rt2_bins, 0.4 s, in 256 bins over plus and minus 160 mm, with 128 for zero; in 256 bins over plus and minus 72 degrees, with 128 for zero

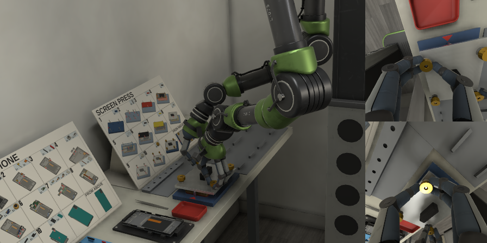R 392 -5 863, -1 0 -100, -72 -69 1, 17, tips 0 -20 145, 12 14 146, -12 15 146. L 277 118 863, 0 1 -100, 96 -29 -1, 17, tips 0 20 145, 12 -15 146, -12 -14 146. Base. Camera -354 1346 1599, 47 -80 -36, -87 -48 -8

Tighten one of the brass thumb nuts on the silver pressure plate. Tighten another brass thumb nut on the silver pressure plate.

0 128 128 129 128 128 167 204 128 123 129 128 133 128 128 133 128 128 128 127 128 128 167 206 128 132 129 128 123 128 128 123 128 128 128 128
